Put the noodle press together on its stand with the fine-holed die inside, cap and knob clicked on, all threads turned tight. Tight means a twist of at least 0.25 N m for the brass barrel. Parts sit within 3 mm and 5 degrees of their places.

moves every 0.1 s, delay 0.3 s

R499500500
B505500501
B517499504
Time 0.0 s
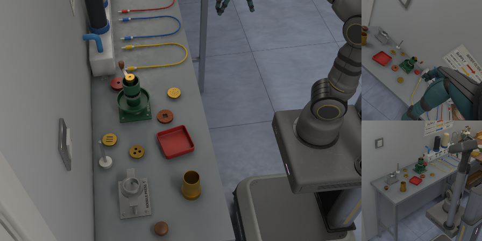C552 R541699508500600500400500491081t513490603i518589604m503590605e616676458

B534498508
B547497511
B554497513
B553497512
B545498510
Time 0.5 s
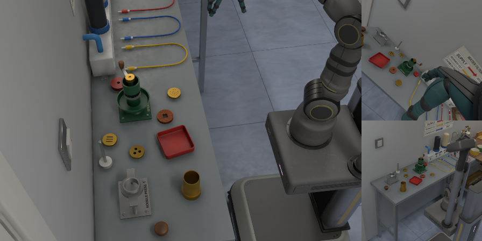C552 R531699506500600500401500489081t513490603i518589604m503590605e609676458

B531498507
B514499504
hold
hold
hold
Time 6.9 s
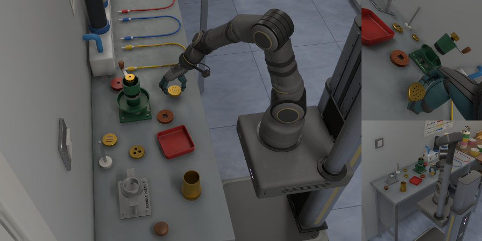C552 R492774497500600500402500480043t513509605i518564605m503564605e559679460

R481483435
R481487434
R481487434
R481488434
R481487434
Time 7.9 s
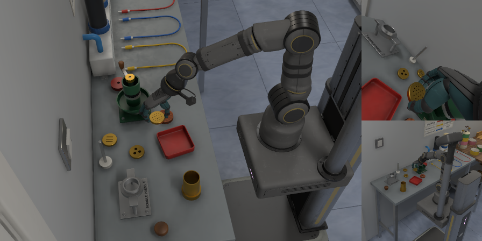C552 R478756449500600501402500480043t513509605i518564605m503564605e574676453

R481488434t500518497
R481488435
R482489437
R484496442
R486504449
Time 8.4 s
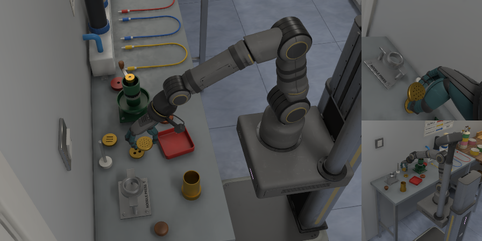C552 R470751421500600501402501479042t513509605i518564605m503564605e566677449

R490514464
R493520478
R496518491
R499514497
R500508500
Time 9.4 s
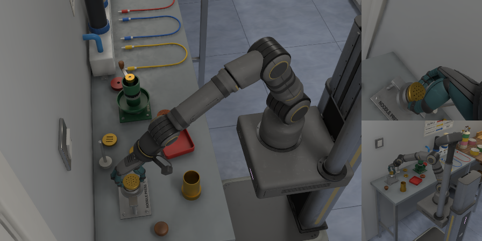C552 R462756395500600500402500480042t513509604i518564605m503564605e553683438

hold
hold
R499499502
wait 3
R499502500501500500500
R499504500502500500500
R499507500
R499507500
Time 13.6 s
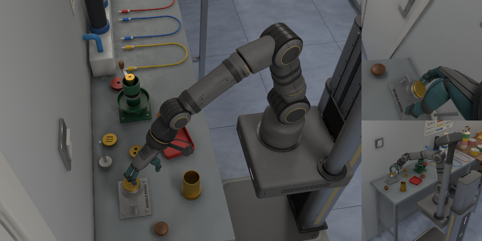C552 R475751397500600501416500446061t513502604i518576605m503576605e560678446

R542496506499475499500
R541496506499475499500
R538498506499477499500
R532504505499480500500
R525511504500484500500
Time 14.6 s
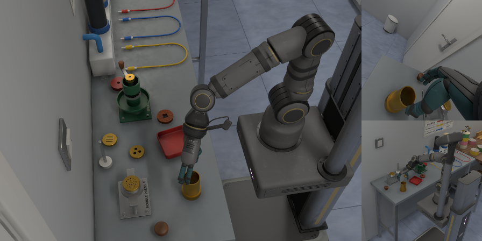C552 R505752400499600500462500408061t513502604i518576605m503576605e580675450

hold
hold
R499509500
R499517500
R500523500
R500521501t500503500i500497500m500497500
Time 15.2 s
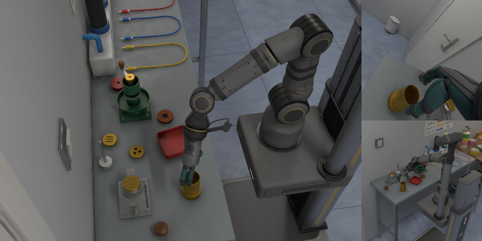C552 R505755401500600500463500407061t513502604i518576605m503576605e579675450

R500515501t500509500i500491500m500492500
R500510501t500513500i500487500m500488500
R499505500t500512500i500488500m500488500
Rt500511500i500501500m500488500
Rt500505499i499497499m500499499
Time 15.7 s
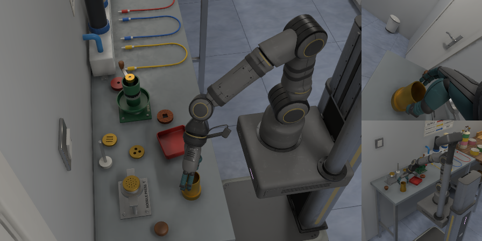C552 R505762401500600500463500407055t513505604i518572605m503573605e575675450

Rt501516497i499490498m501497498
Rt502526494i499483497m501493497
Rt502527494i499482497m501491498
Rt502528493i499481496m500490498
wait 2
R498491501500499500500
R496480500500497500500
R489464499500495500500
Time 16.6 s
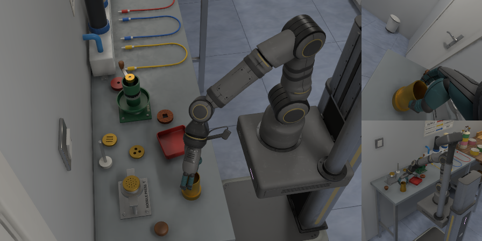C552 R505763400500600500463500407042t513512604i518566605m503566605e575675450

R482452498500492500500
R468448497500490500500
R457451496500489500500
R446458495500488500500
R441465494500488500500
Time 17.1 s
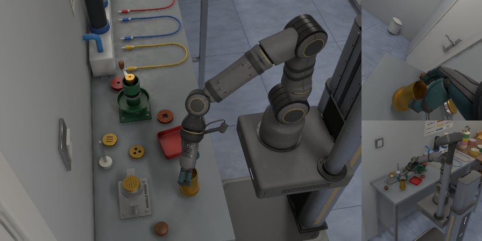C552 R503754400500600500468500405042t513512604i517566605m503566605e576675450

R439468494499488500500
R440471494499489500500
R444479494499490501500
R451489495500491501500
R464502497500493501500
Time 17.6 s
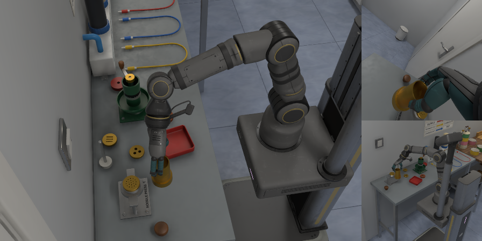C552 R482737398501600501484501401042t513512604i517566605m503566605e556679448

R478512498
R490514500499498501500
R497510500
R499505501
R500502500
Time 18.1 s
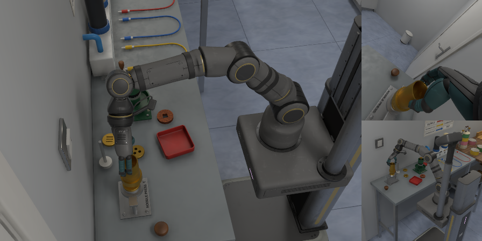C552 R463735396501600501496501400042t513512604i517566605m503566605e535692445

hold
hold
R500498501
Rt501528493i500481496
hold
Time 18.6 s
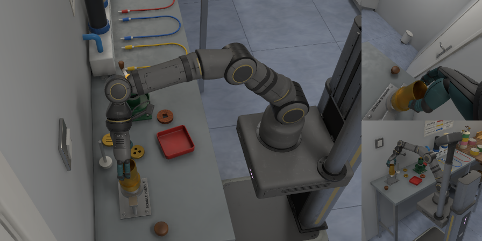C552 R462738396500600500497500400042t513512604i517566605m503566605e535693445

hold
R501502501500500501500
R502505501
R502507501
R502508501500500501500
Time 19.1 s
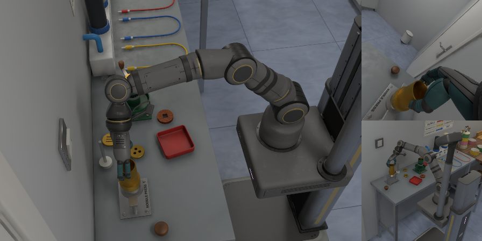C552 R462738396500600500497500400041t512512604i518566605m503566605e535693445

R501507501
R500506501
R500503501
R500501501
hold
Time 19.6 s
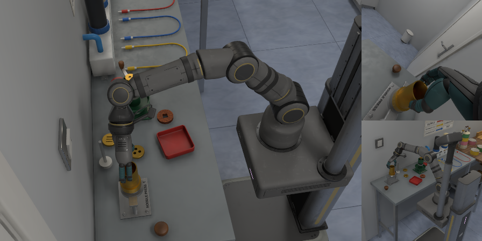C552 R463742396499600500497500400041t512512604i519566605m503566605e536692445

hold
R499501500500506499500t502521496i499486498m501492498
R499501499500513499500t501507499i500495499m500497499
R499501499500527499500t500499500i500501500m500501500
R499501499500539499500
R499501500500550500500
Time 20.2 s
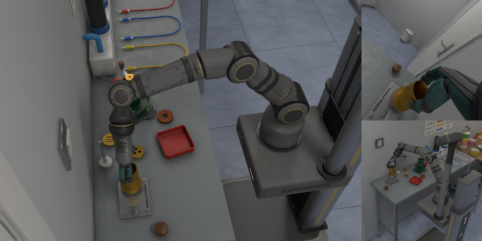C552 R463742396499600500494500400042t512512604i519566605m503566605e536692445

R499500500500557500500t502504500i499499500m500499500
R499499501500561500500t503512499i499494499m500496499
R499498501500562501500t503520497i499488498m501493498
R499498500500562501500t503525495i499484497m501492498
R499498500500562501500t503522496i499486498
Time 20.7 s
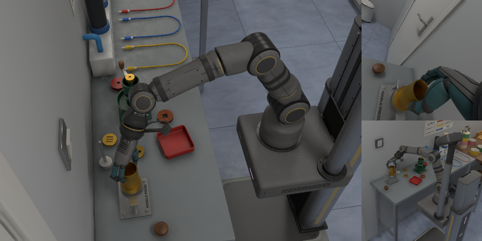C552 R462743395501600501444501417046t511509604i519568605m503567605e547684444

R499498500500563501500t503519497i499488499m500494499
R498498500500564502500t503517498i499490499e502513459
R498498501501564502500t503514498i499492499m500496499
R498498501502564502500t503511499i499493500m500497500
R498498501502563501500t503510499i499495500m500498500
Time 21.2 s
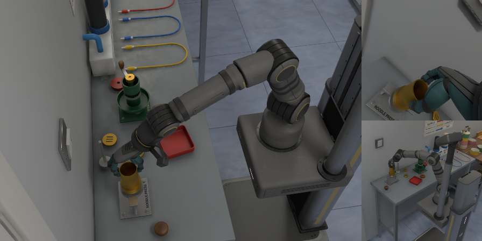C552 R462743396502600499400502501042t511511604i519567605m503566605e557682435

R499497501501562501500t502507500i500497500m500499500
R499498501501553500500t501503500i500499500
R500498501501539500500t500501500i500501500m500501500
R500499501501509499500t501500500i500502500m500501500
R500500501500479499500t501499500i500503500m500502500
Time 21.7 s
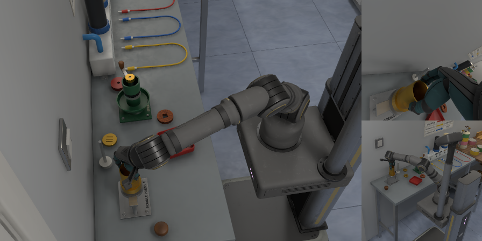C552 R462743396500600499439500579044t510509605i518566606m503566605e550693417

R501499501500455500500t501498500i500503500m500503500
R501500501500442500500t501496500i500505500m500505500
R501500500500436500500t501498500
R501500499500435500500
R501500499500435500500t501501500
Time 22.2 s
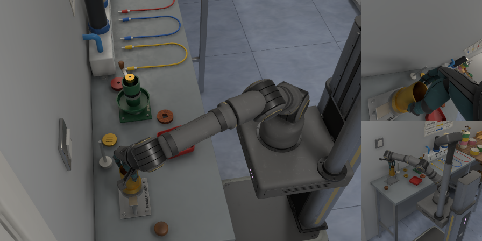C552 R462742396500600500432500573050t511506605i518569606m503569605e548696416

R501499500499435500500
R500499501499436501500
R499498501499437501500
R499498501499437501500
R499498500499436500500
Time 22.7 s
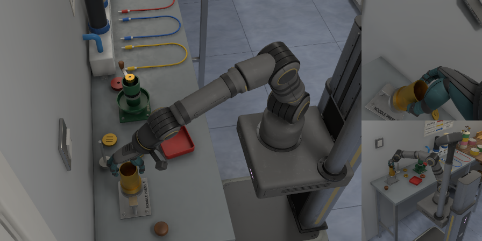C552 R463743395501600501401502489054t512506604i518572606m503572605e557682433

R499498500498435500500
R499498500498435500500t500502500i500499500m500498500
R499498501498443499500t500505500i500496500m500495500
R500499501498457499500
R500500501499487499500t500505500i500496500m500496500
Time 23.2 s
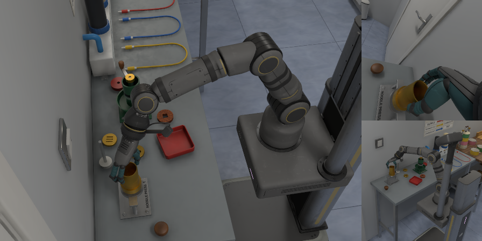C552 R463743395500600502448501414054t512506604i518572606m503572605e549683443

R500500500499518500500t500503500i499499500m500499500
R500500500500543500500t501516498i499491499m500496499
R500500500500557500500t502529494i499483497m501491498
R499500501500563500500t504534490i500480495m501489497
R499499500499565500500t504528493i500484497m500492498
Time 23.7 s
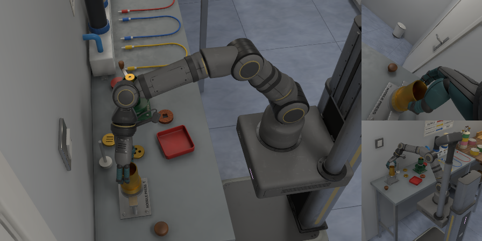C552 R462743395500600501476500403046t512509605i518568606m503567605e539689445

R499499500499565501500t505525495m500491498
R499499500499564501500t504518497i499488498m500493499
R499499500500564501500t504511498i499493499m500495499
R498499500500565501500t504508499i499495499m500496499
R498499500501566502500t504506500i499496500m500497500e497519455
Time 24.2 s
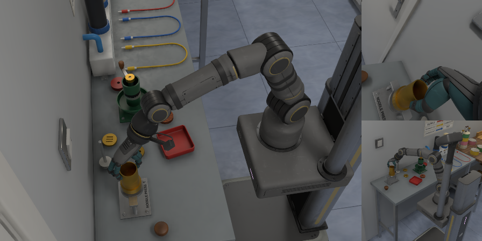C552 R462743396501600501410501457042t511512604i519567605m503566605e554681440

R498499501501567502500t503506500
R499499501501567502500t502509500
R499499501501566501500t502511499i500495499m500497499
R499499501501558501500t501505500i500498500m500499500
R499500501501546501500t501500500i500501500m500501500
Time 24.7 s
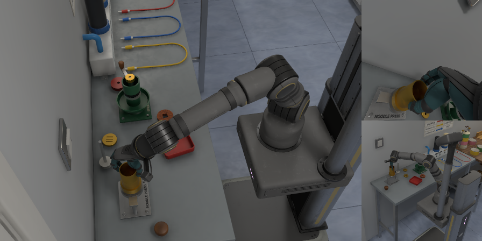C552 R462743396501600499412501547044t512509604i518566605m503566605e555686426

R499500501501517501500t501499500i500502500m500502500
R499500501500486500500t501498500i500503500m500502500
R500499501500459500500t501498500i500503500m500503500
R501499501500444500500t501496500i500504500m500504500
R501500500500437500500
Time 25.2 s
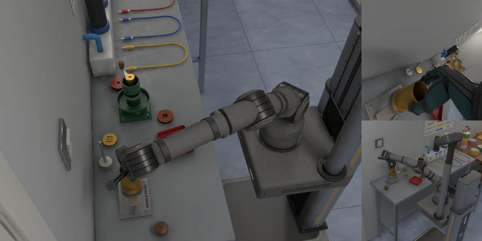C552 R462743396500600500456500590047t511508604i518567605m503567605e543702413

R501500499500435500500
R501500499500435500500t500501500i500501500m500502500
R501499499499435500500i500501500
R500499500499436500500m501501500
R499498501499437501500t500501500
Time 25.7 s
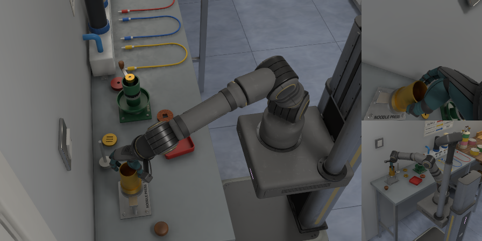C552 R462743396501600500408501538055t512504605i518572605m503571605e556686425

R499498501499437501500
R499498501499436501500
R499499501498435500500
R499498500498435499500t500501500i500499500m500499500
R499499501498442499500t500505500i500495500m500495500
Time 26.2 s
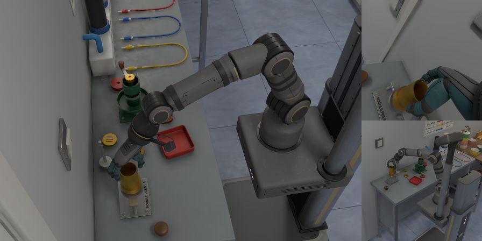C552 R463743395500600502419501442055t512505605i518572605m504572605e555681440

R499499501498452499500
R500500502498468499500t500505500i500495500m500495500
Rt500501500i500499500m500499500
Rt501513499i500493499m500497499
R500500501500499500500t502527495i499483497m500492498
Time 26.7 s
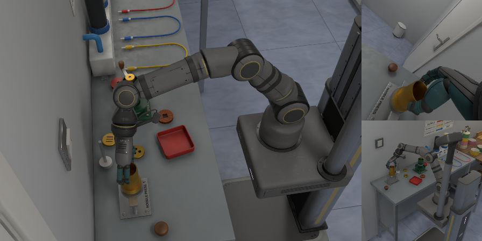C552 R463743395500600501488501401047t513508605i518568605m504568605e539690445

Rt503535490i499477495m500489497
Rt502530492i499480496m500490498
R499499500500505500500t501525494i499483497
R499499499500522500500t501519497i500487498m500493499
R499499499500540500500t500513498i500490499m500495499
R499499500500556500500t500510499i499493500m500496500
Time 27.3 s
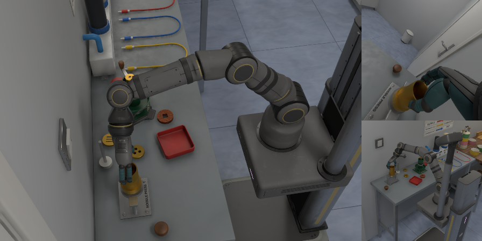C552 R463743396500600500497500400042t513512604i518566605m503566605e535693445

R499500501500564500500t500508499i499495499m500498499
R499500501500566500500t501507500i499497500m500498500
R499500501500566501500t501505500i500497500
R499500501500565501500t501507500i500495500
R498500501500564501500t501511499i499492499m501495499
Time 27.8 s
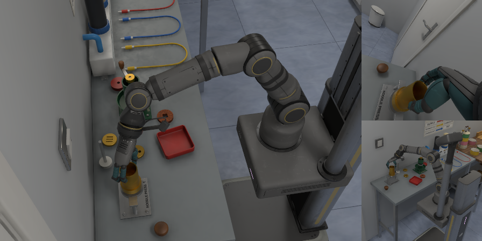C552 R463743395501600501445501416043t512510605i518566606m503566605e547684444

R498500501500566501500t501513498i499490498
R498500502501568501500i499491499e499517455
R498499502501570501500
R499499502501570501500t501511499i499494499m500496499
R499499502501562501500t500505500i500498500m500499500
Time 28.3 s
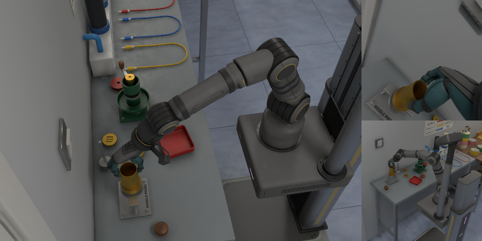C552 R462743395501600499400501494043t512511605i518566605m504566605e557682434

R500500502501549500500t500501500i500501500m500501500
R500500501501518500500t501500500i500502500m500502500
R500500501501485500500t501499500i500502500m500502500
R500499501500456500500t501499500i500503500m500503500
R501499501500440499500t501497500i500505500m500505500
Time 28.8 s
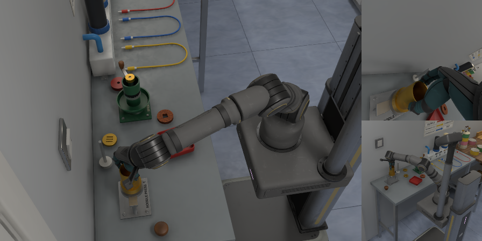C552 R462743396500600499430500572044t511509605i518566605m504566605e550694416

R501500500500432499500t500496500i500504500m500504500
R501500500500430500500t500497500
R501500499499431500500t501500500i500501500
R501498500499434501500t500501500m500501500
R500498501499435501500t500502500
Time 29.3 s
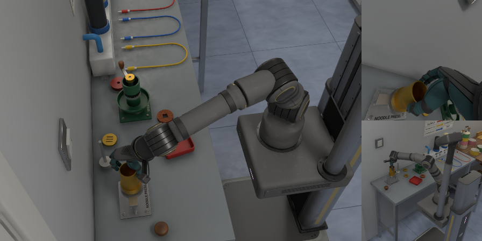C552 R462743396501600500406501534053t512505604i518571606m504571605e556685426

R499498501499434501500
R499498501499432500500
R499498500498431500500
R499498500497436500500t500505500i500496500m500495500
R500498501497446499500
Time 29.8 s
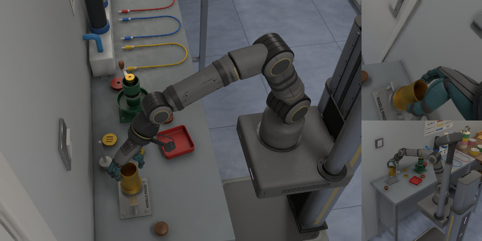C552 R463743395501600501413501450054t513505605i518572606m504572605e554682441

R500499501498471499500t500505500i500496500m500495500
R500499501499506499500m500499500
R500500500500537500500t501517498i499490499m500496499
R500499500500557500500t502531493i499481496m500491498
R499499500500565500500t504536489i499478494m500489497
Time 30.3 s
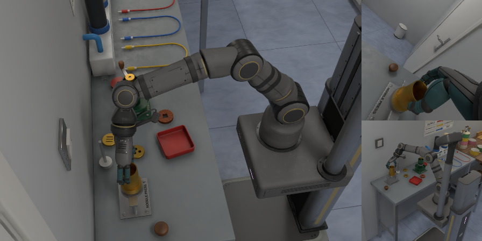C552 R463743395500600500488500401047t513509605i518568606m504568605e537691445

R499499500499567500500t504531492i499481496m500492498
R499499501499566501500t504526494i499483497m500491499
R499500500499565501500t504519496i499487498m500494499
R498499501500565501500t503513498i499491499m500495499
R498499501500567501500t502509499i499493499m501496499
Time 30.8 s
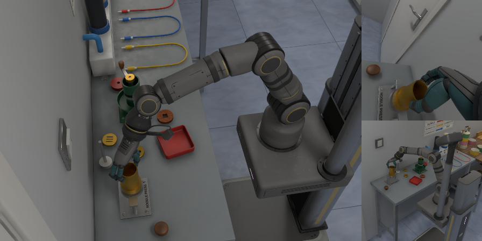C552 R463743396501600501426502432041t511512604i518566605m503566605e551682442

R498499501501569502500t502507500i500495500m501497500e497519453
R498499501501571502500t502506500i500496500m500498500
R499499501502569502500t501504500i500497500m500499500
R499499501501559501500t500502500i500499500m500500499
R500500501501542501500t500501500i500501500m500501500
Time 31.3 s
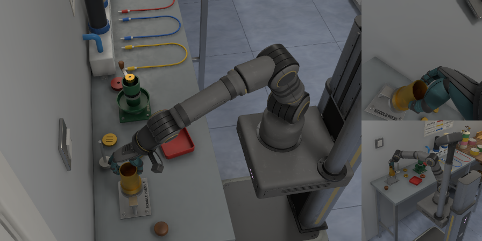C552 R462743396502600499402502520043t512510605i518567605m504566605e556684430

R499500501500508500500t501500500i500502500m500502500
R500499501500476500500t501499500i500503500m500502500
R500499501500450500500t501498500i500503500m500503500
R501499501500437500500t501496500i500505500m500504500
R501500500500432500500i500503500
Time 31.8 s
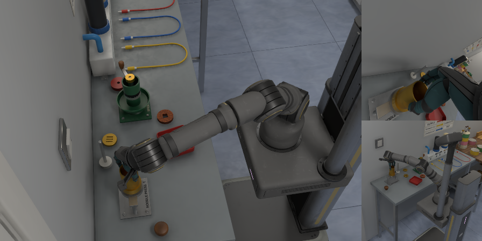C552 R462743396500600500439500579046t511508605i518568606m503567605e549696415

R501500499500430500500t501499500
R501499500499432501500m500502501
R500498500499434501500t500501500
R499498501499435501500m500501500
R499498501499434501500
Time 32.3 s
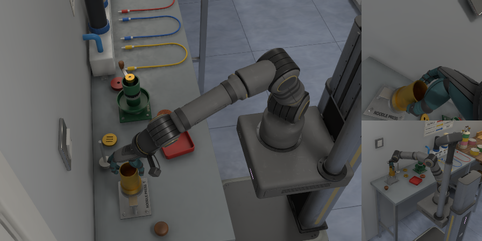C552 R462744395502600500400502508055t513505605i518572606m503571605e557683431

R499498500498432500500
R499498500498431500500t500501500i500499500m500498500
R499498500497439499500t500504500i500496500m500495500
R500499501498450499500m500495500
R500499502498468499500t500504500i500496500m500495500
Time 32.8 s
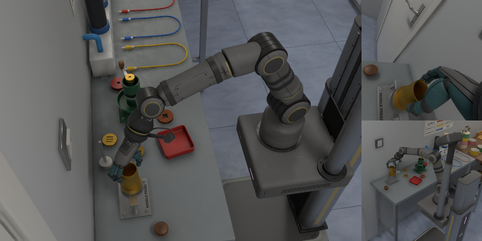C552 R463743395500600502436502423055t513505605i518572606m503573605e550683443

Rt500501500i500499500m500499500
Rt500514499i499492499m500496499
Rt502529494i499482497m500492498
Rt503539487i499475493m500487496
R500500500500500500500t502534490i499479495m501489497
